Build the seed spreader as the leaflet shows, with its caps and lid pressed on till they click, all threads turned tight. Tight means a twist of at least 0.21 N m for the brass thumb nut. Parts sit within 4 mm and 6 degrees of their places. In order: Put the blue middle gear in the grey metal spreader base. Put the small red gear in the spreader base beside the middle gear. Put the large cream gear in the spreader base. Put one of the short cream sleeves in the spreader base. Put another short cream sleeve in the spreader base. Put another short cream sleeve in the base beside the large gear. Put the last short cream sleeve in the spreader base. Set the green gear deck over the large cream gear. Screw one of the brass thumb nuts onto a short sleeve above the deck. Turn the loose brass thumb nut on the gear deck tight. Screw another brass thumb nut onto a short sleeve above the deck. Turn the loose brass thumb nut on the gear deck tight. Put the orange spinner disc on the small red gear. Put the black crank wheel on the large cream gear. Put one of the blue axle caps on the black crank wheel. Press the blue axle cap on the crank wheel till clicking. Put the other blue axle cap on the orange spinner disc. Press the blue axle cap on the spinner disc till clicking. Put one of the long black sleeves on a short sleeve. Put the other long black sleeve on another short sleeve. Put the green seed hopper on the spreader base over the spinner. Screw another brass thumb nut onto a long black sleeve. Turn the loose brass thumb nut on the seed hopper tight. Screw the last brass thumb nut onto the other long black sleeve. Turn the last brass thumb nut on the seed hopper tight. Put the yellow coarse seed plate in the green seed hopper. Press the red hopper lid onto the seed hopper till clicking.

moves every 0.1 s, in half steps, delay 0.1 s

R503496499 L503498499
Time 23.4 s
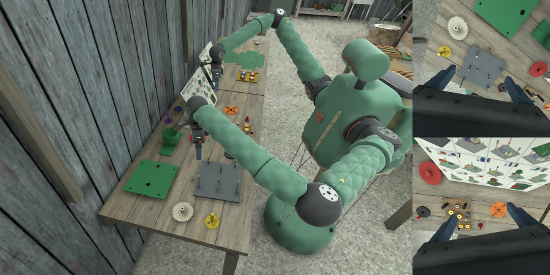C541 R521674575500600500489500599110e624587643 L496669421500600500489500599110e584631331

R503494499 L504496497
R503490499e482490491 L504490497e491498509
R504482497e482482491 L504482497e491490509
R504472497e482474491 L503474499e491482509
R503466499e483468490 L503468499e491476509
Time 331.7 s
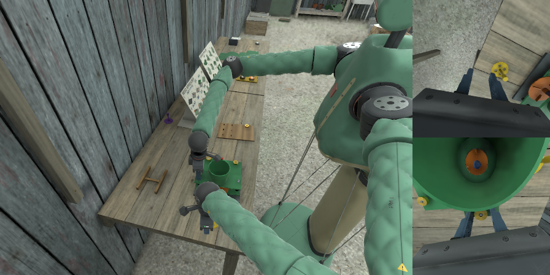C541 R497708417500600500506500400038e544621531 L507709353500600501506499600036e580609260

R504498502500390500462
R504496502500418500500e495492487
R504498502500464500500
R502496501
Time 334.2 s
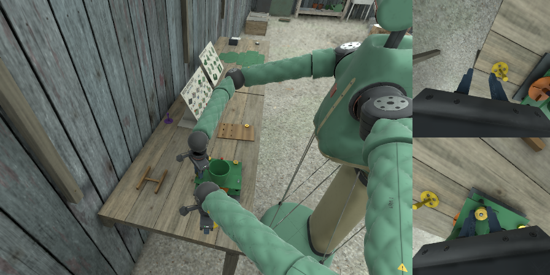C541 R497709417500600500459500591025e549640533 L507709353500600501506499600036e580609260

R504496500500616500500
R504496500500616500500e511542481
R503496499500616500500
R503496499500614500500e512540479
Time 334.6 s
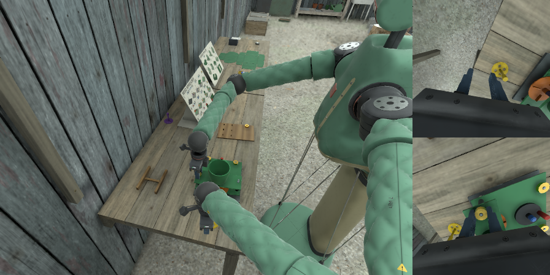C541 R497709417500600500542500591025e552647532 L507709353500600501506499600036e580609260

R503496499500618500500
R503496499500616500500
R503496499500612500500e516544476
R503496499500576500500
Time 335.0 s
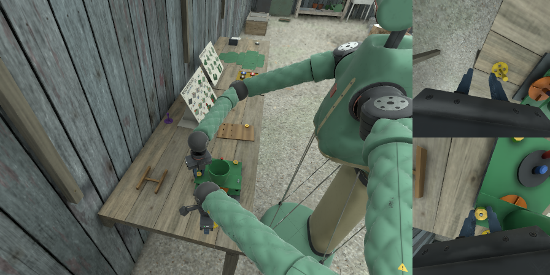C541 R497709417500600500596500529025e556657530 L507709353500600501506499600036e580609260

R503496499500532500500
hold
hold
R503496499499500502513
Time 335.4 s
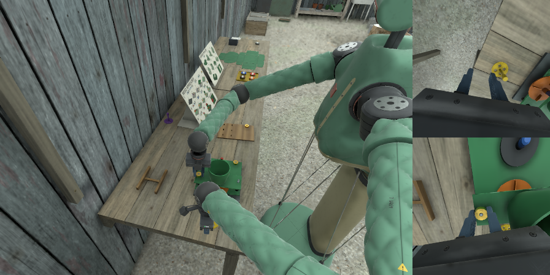C541 R497709417500600500600500495025e557660529 L507709353500600501506499600036e580609260

hold
hold
hold
R504498502500482500500
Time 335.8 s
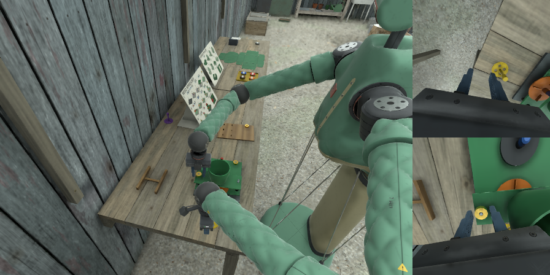C541 R497709417500600500600500495038e557660529 L507709353500600501506499600036e580609260

R504498502500438500500
R504496502500402500500e479458499
R503496504500386500500
R502496501500386500500
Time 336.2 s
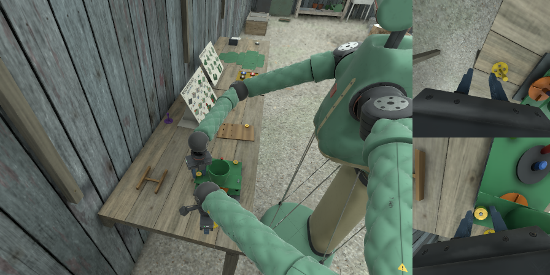C541 R497709417500600500590500543038e555656530 L507709353500600501506499600036e580609260

R502496501500384500500e478458494
R502496501500386500500
R504496502500388500500e481458493
R504496502500386500500
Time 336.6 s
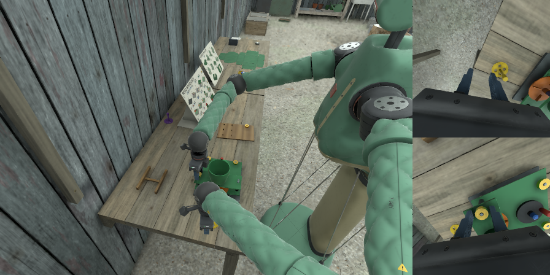C541 R497709417500600500527500596038e551647532 L507709353500600501506499600036e580609260

R502494501500384500500
R502498501500386500500e485468489
R504496502500386500500
R502494501500386500500
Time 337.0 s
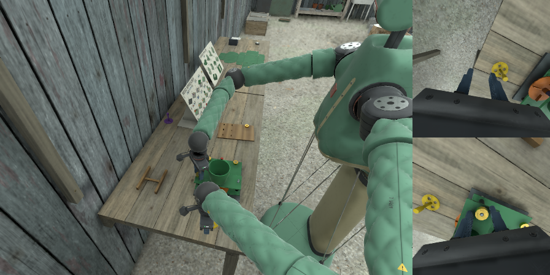C541 R497709417499600500446500584038e548638533 L507709353500600501506499600036e580609260

R504496502500386500500
R502496501500386500500e489474486
R504498502500384500500
R502496501500382500500
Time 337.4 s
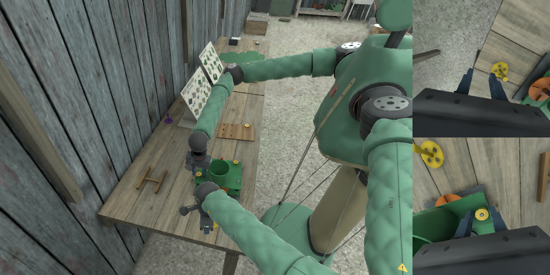C541 R497709417500600500401500516038e547632533 L507709353500600501506499600036e580609260

R504498502500386500500e490478484
R502494501500386500500
R502496501500386500500
R504498502500384500500e492482485
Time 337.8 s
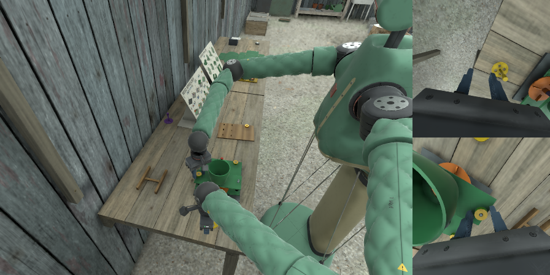C541 R498709417500600500422500437038e545626532 L507709353500600501506499600036e580608260

R503496504500384500500
R501496503500384500500
R502496501500390500500e494488484
R502496501499388502500
